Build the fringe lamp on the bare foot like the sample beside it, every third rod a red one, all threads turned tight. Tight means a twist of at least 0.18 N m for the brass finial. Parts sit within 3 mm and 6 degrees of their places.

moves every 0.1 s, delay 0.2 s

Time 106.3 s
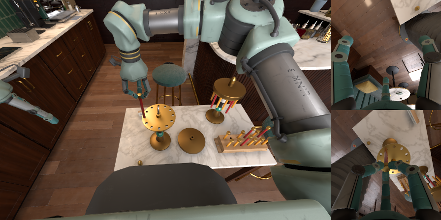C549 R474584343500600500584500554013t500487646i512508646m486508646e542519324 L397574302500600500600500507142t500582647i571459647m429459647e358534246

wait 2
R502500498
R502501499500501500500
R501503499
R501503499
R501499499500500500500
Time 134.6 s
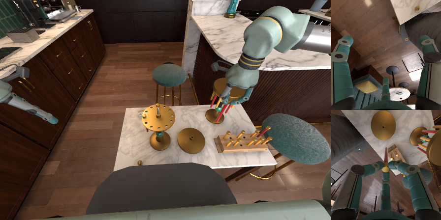C549 R556583335500600501589499546013t500486646i513507646m487508646e617526301 L396574302500600500600500507142t500582647i571459647m429459647e358534246

R425478489500503500500
R425478488500503500500i485493492
R425478488500503500500
R425478488500503501500
R426479489500503501500
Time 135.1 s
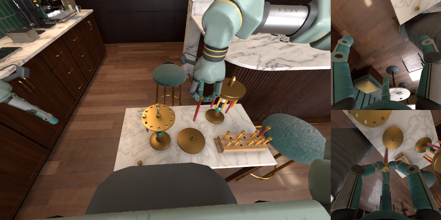C549 R527575331501600500591499542013t500486646i512507646m487508646e595519315 L396574302500600500600500507142t500582647i571459647m429459647e358534246

R427482489500503501500
R432497489
R440513490500502501500
R458529493
R477535496
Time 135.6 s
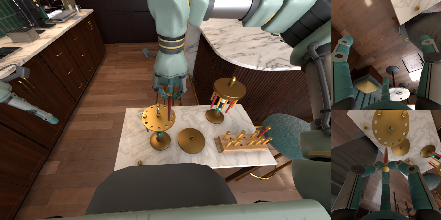C549 R499571328501600500592500539013t500486646i512507646m487508646e569515322 L396574302500600500600500507142t500582647i571459647m429459647e358534246

R492527498
R499516498
R501505498
hold
hold
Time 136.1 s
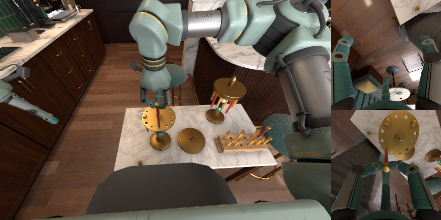C549 R493581327500600500592500539013t500486646i512507646m487508646e563521325 L397574302500600500600500507142t500582647i571459647m429459647e358534246

hold
hold
hold
R503499499
R504499499
